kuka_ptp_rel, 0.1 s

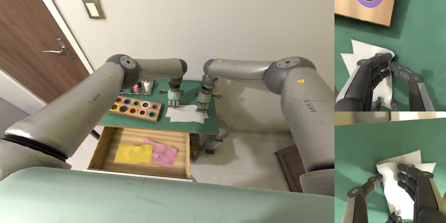R joints 88 13 -125 59 -59 17 -40, 630 -167 820, -4 0 -100, -100 -1 4, 33, tips 0 -26 145, 23 25 147, 0 24 147, -23 24 147. L joints 86 -8 -127 44 -60 22 -31, 634 7 825, 0 -1 -100, 100 -1 0, 0, tips 0 7 144, 23 -6 145, 0 -11 147, -23 -5 145. Torso joints 777. Base. Head 5 56. Camera 128 5 1492, 55 5 -83, 9 -100 0

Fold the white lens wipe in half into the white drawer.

R: PTP_REL {A1 -0.05, A2 -0.12, A3 -0.02, A4 -0.18, A5 0.01, A6 0.06, A7 -0.03}
R: GRIP(33.3)
L: GRIP(0.5)
